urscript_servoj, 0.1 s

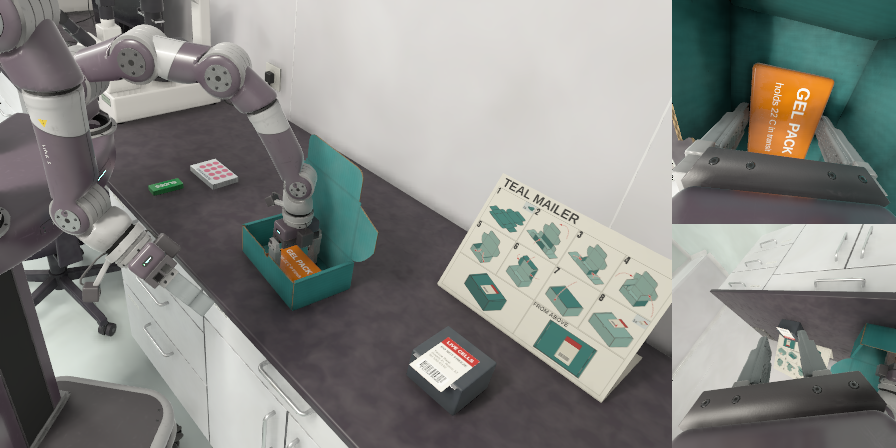R joints 2 7 39 131 0 -48 -45, 438 -204 232, 77 -3 -64, -43 72 -55, 39. L joints 0 65 15 70 1 30 -48, 530 185 20, -1 -1 -100, 74 67 -1, 94. Torso joints 781. Base. Camera 660 -810 838, -3 82 -57, 99 11 10
servoj([0.0408, 0.1284, 0.6893, 2.2864, -0.0001, -0.8413, -0.7902]) # right
rq_move(149) # right
servoj([-0.0053, 1.1364, 0.2682, 1.2251, 0.0113, 0.5166, -0.8449]) # left
rq_move(0) # left
set_torso([0.781])
set_base([0.000, 0.000, 0.0000])

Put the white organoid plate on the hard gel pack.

servoj([0.0413, 0.1270, 0.6897, 2.2880, -0.0005, -0.8425, -0.7901]) # right
servoj([-0.0083, 1.0185, 0.2712, 1.3042, 0.0100, 0.5521, -0.8407]) # left
set_base([0.000, 0.000, -0.0003])
